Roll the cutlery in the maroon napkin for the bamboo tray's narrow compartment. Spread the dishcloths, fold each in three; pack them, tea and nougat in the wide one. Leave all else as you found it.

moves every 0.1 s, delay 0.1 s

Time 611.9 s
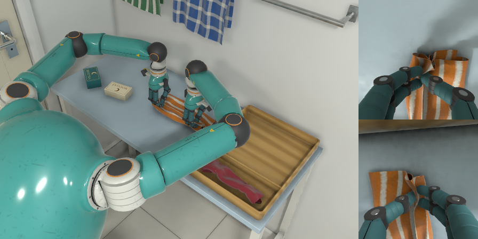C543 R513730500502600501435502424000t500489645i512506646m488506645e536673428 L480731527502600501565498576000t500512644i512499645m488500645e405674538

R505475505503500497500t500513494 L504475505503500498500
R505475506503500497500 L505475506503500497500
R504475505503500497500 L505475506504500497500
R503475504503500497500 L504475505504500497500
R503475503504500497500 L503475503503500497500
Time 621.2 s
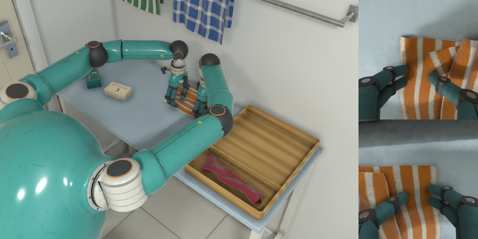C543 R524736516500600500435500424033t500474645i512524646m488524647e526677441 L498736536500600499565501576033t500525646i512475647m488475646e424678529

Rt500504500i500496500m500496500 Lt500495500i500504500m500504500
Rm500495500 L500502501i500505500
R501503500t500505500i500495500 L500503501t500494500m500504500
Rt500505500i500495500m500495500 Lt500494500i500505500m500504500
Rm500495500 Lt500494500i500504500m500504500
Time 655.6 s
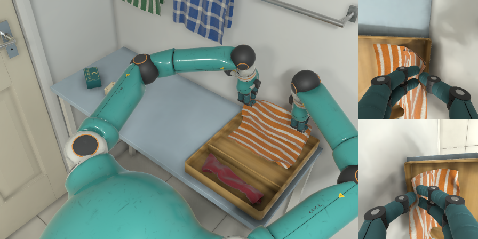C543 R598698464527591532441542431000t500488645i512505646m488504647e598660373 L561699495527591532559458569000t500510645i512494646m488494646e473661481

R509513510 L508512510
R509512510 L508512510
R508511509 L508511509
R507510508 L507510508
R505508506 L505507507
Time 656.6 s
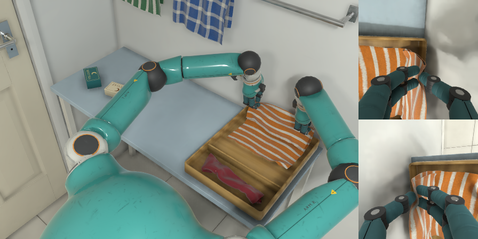C543 R604707471528591532441542431000t500488645i512505646m488504647e596664378 L567708502527591532559458569000t500510645i512494646m488494646e478666480

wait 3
R500504500 L499503500
R500507500 L499507500
R500510500 L500511501
R500512499e501501500 L500512500
R498512497 L498511497
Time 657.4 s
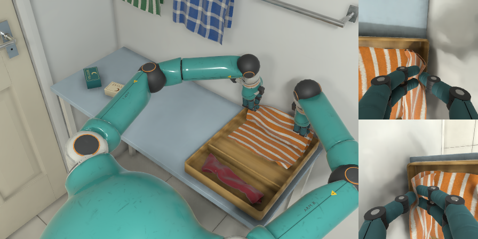C543 R604711471528591532441543431000t500488645i512505646m488504647e596666378 L567711502527591532559458569000t500510645i512494646m488494646e477667480

R496510495 L496509495501500500500
R494510492 L493510493
R493508491 L492508491501500499500
R492508490501501499500 L492508491
R492508490 L492508491
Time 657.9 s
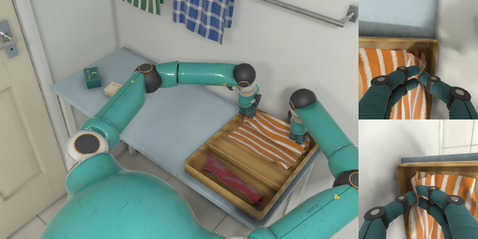C543 R601716467528590533441543431000t500488645i512505646m488504647e598667375 L564716498528590534558456568000t500510645i512494646m488494646e474669482

R492508491 L492508491
R493508491 L492508491500500499500
R493508491501500499500 L492508491501500499500
R492508492 L493508492
R493507492 L493508492
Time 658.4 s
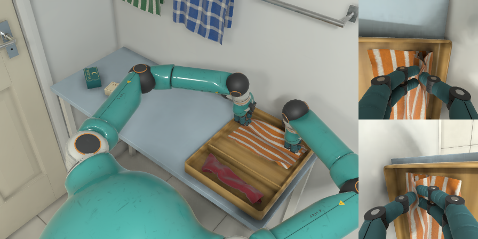C543 R596720462530589534442545433000t500488645i512505646m488504647e601668370 L560721493529589534558455568000t500510645i512494646m488494646e470671484

R493507491 L492508492501500500500
R492508491501499499500 L492508491501500499500
R493508491 L493508491e495500502
R493507491 L493507492
R493507491500500499500 L493506491501500499500
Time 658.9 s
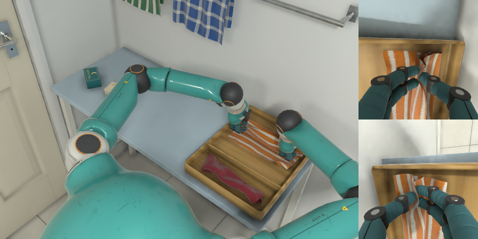C543 R592725458530589535443547433000t500488645i512505646m488504647e603670367 L556725489530589535557454567000t500510645i512494646m488494646e466673485

R493507492501501499500 L492507491
R492507491 L492508491
R492507491501500499500 L492508492501500500500
R493507491 L492507492501500499500
R493507492e502500496 L493506492
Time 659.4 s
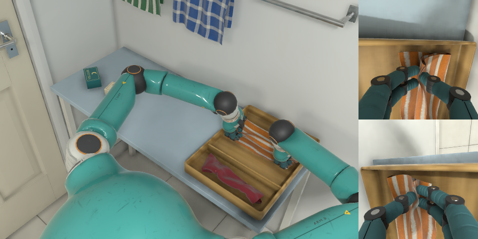C543 R588728453532587537443549434000t500488645i512505646m488504647e604672364 L552729484531587537557451567000t500510645i512494646m488494646e463674486

R494506493501500499500e501498497 L494505492501500500500
R496504494 L495504494501500500500
R497502496 L497503496
R498502498
hold
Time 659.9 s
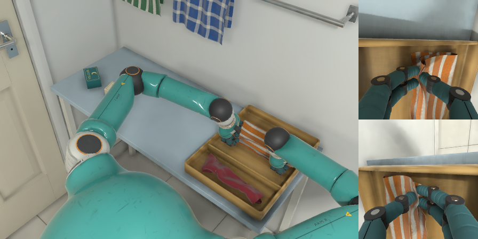C543 R585731450533587538444550434000t500488645i512505646m488504647e604672363 L549732481532587538556450566000t500510645i512494646m488494646e462676487

hold
Rm500487494 L500499500m500510496
R500499500t500509495i500496497m500494496 Lt500492495i500505497m500505497
Rt500499499i500507500m500506499 L500499500t500503499i500494500m500494500
R500499500t500492500i500514500m500515499 L500498500t500510500i500487500m500487500
R500499500t500490501i500515501m500516500 Lt500511501i500486501m500486501
Ri500511501 Lm500490501
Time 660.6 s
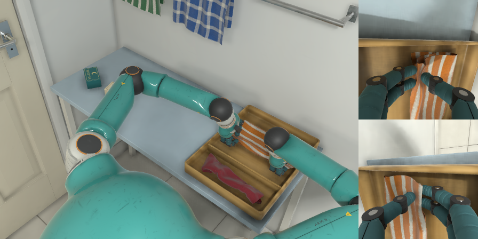C543 R585731450533587538443550434011t500484645i512513646m488512646e604672363 L549731481532587538556450566012t500515645i512487646m488486646e462676487

Ri500505500m500505500 Li500495500m500496500
Rt500499500i500501500 Lt500501500i500499500m500499500
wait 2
R500500499499500501500 L499500500499500501500
R499499499497500503500 L499500499497500502500
R498498498496500504500 L499498498496500503500
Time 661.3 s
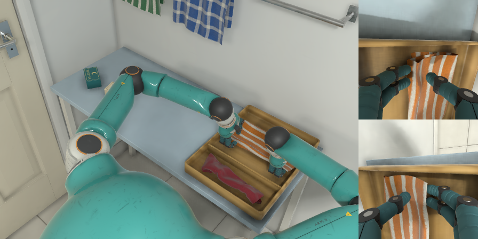C543 R585730449532588537443548434024t500479646i512520646m488520646e604672363 L549731480531588537557452567024t500521645i512480647m488480646e462675487

R498498497495499504500 L498498497495500504500
R498497497494499505500 L497498497494500505500
R497496497494500505500 L497497497494500505500
R497495497494501505500 L497495496494500504500
R496493496495500505500 L497493496494501504500
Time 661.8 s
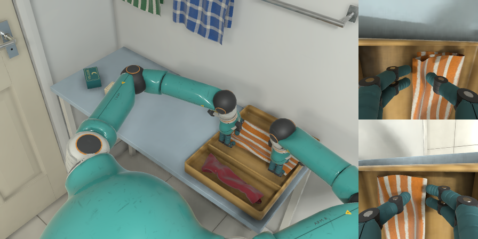C543 R584729447523593527440536429024t500479646i512520646m488520646e604670364 L547730479524593528560464571024t500521645i512480647m488480646e463674487

R496489495497499505500 L496488496495501503500
R496485495499499504500 L496484495496501501500e497489500
R497482496501499503500 L496482495497501498500
R497482496503499502500 L496482497499501496500
R497483496505499500500 L497483497501501495500
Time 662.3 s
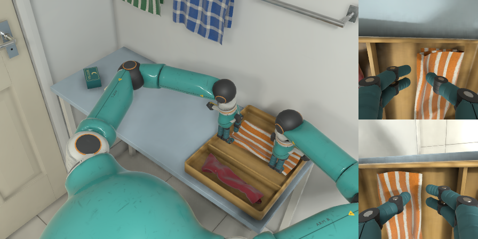C543 R582721445516595525438530427024t500479646i512520646m488520646e604667362 L545722476523595520562470572024t500521645i512480647m488480646e461670487

R498483497507499499500 L497483497502501494500
R498483497507498498500 L497483497503502493500
R498483497507498498500 L497484498503502493500
R498484498507499498500 L498485498503501493500
R499485498507499499500 L499485499502501493500
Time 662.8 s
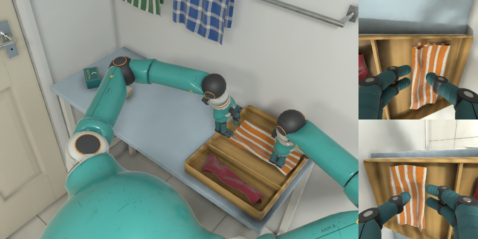C543 R580711443518590539441542431024t500479646i512520646m488520646e606664355 L544712475537590524559458569024t500521645i512480647m488480646e454667488

R500486498507498499500 L499486499502502494500
R499489499506499499500 L498488499502501495500
R499491499504499499500 L499491499502501496500
R500493500503499499500 L500494500501501497500
L500497500
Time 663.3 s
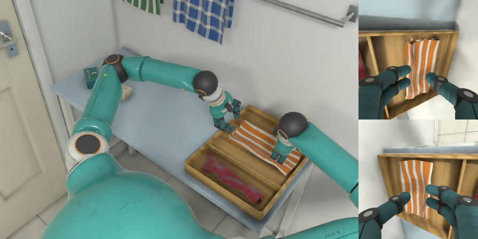C543 R580705443518586548444549434024t500479646i512520646m488520646e607663350 L543706474545586526557450566024t500521645i512480647m488480646e450665489

hold
hold
B500501500
B500504500
B500507500
B500511500
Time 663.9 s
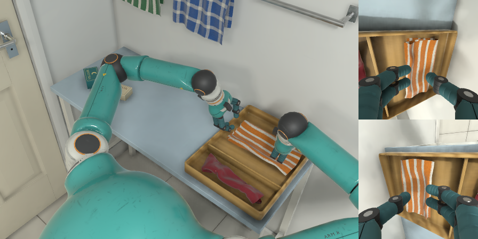C543 R579705444519585549444550434024t500479646i512520646m488520646e606662350 L543705475545585526556450566024t500521645i512480647m488480646e449665489

B500515500
B500518499
B500521499
B500524500
B500527500
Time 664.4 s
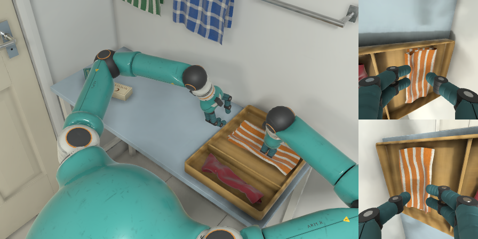C543 R572705450519585549444550434024t500479646i512520646m488520646e600662355 L536705481545585526557450566024t500521645i512480647m488480646e442665495

B500530499
B501532499
B501534499
B500535500
B500536500
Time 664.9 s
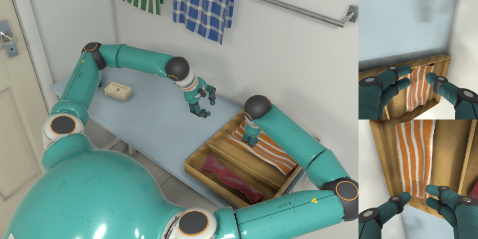C543 R559705461519585548444550434024t500479646i512520646m488520646e587662366 L523706492545585526557450565024t500521645i512480647m488480646e430665506

B500537499
B500538499
B500538499
B500538499
B501537499
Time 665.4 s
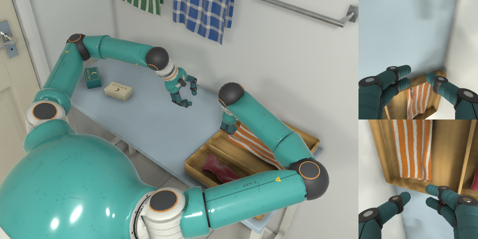C543 R543705474519585548444550434024t500479646i512520646m488520646e571662379 L507705505546585526557450565024t500521645i512480647m488480646e414665519

B501536500
B500535500
B500533499
B500531499
B500528499
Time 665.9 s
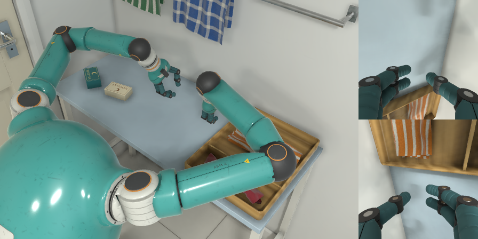C543 R529705486519585548443550434024t500479646i512520646m488520646e556662392 L492705518546585525557450565024t500521645i512480647m488480646e400665532

B500526500
B500523500
B500520500
B500516499
B500513499
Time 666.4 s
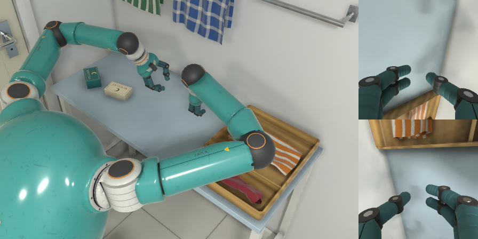C543 R519705495519585548443550434024t500479646i512520646m488520646e546662401 L483705526546585525557450565024t500521645i512480647m488480646e389665541

B500509500
B500506500
hold
hold
R501500500t500499500i500501500m500501500 L501500500t500501500i500499500m500499500
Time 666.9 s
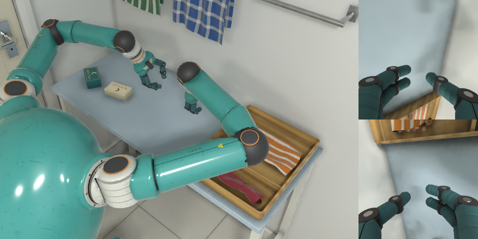C543 R517705497519585548443550434024t500479646i512520646m488520646e542662403 L480705529546585525557450565024t500521645i512480647m488480646e386665544

R502500503503499499500t500491500i500509500m500510500 L502500503502501498500t500509500i500490500m500491500
R504499506505498497500t500482500i500518500m500518500 L503499507503502495500t500518500i500482500m500482500
R506499509508497496500t500481500i500519500m500519500 L504498510505503492500t500519500i500481500m500481500
R507498511510496495500 L506497512506504490500
R508497511511495495500m500507500 L506497511507504490500
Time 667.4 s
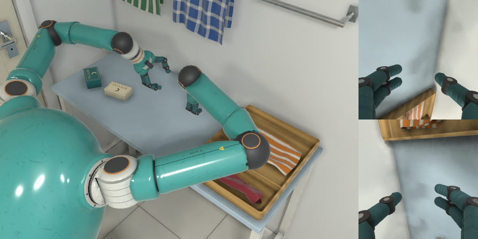C543 R519704500521580557448558438058t500462646i512537647m488536646e543664402 L482705532554579528555441560058t500538646i512463647m488463647e384667545

R507496511511495495500 L506496511507504490500
R507496510511496495500 L505495511507504490500
R506495510512496495500 L504494511507504490500
R505494509511495495500 L504494509506504490500
R505493508511495495500 L503493508506504489500
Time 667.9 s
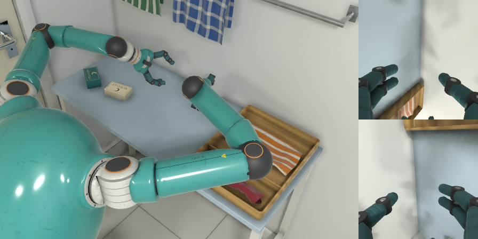C543 R522701506522564574459575448066t500458646i512541646m488541646e544668397 L486702538570563533546425547065t500542646i512460647m488459646e376670545

R504493507511496495500 L503492508507504489500
R503493506511496495500 L502492508507504490500
R503492505512496495500e501505490 L501492506507504490500e486502499
R502491504512496495500 L500491506507504490500e485504499
R501491504511495494500 L499491505506504490500e485508499
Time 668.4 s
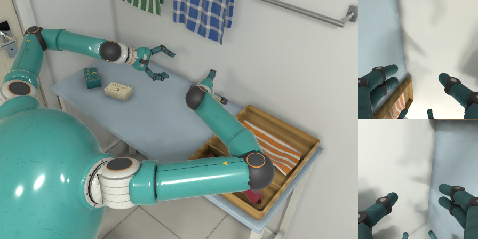C543 R524697510521544587471588462066t500458646i512541646m488541646e545671392 L487697542583544534533412533066t500542646i512460647m488459646e368673545

R501491503511495494500 L499490505506504489500e487508498
R501491502511496495500 L498489504507504489500
R501491502511496495500 L498490504507504490500
R502490505510496494500e501517495 L500490506508504491500
R504488509510497493500e500523501 L504489509509503492500e496519500
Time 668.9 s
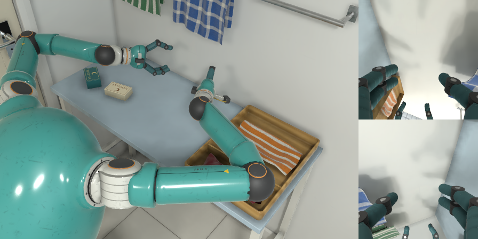C543 R525690512516521596485597481066t500458646i512541646m488541646e545678387 L487690545593521531516403517066t500542646i512460647m488459646e360678544

R505488511510497492500e499540505 L506489511509502492500e500532499
R505488511510497491500e495554507 L506488511510502491500e503544497
R506489509510498491500e491556508 L505487510510502491500e504548494
R505488509510498491500e488552510 L502487511510502491500e506546492
R505489508510498492500e486546511 L502488510510502492500e507541491
